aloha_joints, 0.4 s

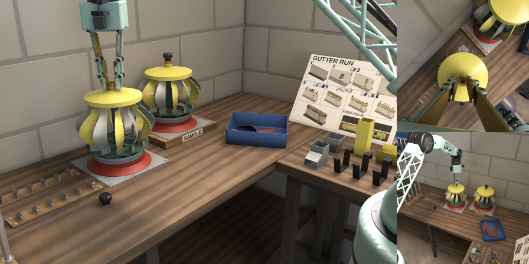R joints 3 46 73 0 61 -131, 960 -42 1059, -1 0 -100, -78 -62 1, 26. Torso joints 149. Base. Camera -42 624 1371, 64 -67 -38, -73 -69 -1
[0.044, 0.810, 1.280, -0.003, 1.057, -2.287, 0.15, 0.149, 0.000, 0.000, 0.000]

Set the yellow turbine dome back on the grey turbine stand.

[0.044, 0.825, 1.299, -0.004, 1.021, -2.286, 0.09, 0.149, 0.000, 0.000, 0.000]
